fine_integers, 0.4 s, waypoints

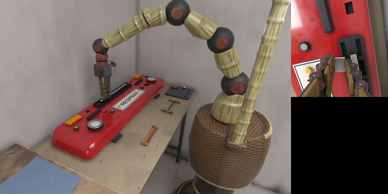R 700 158 967, -1 -1 -100, 98 -18 0, 22. Base. Camera 69 958 1471, 37 -81 -46, -90 -43 3
70013,15802,96748,24107,20118,-142,2163,0,0,0

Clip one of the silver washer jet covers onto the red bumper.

73915,24431,95259,22278,22120,-3,0,3,0,1
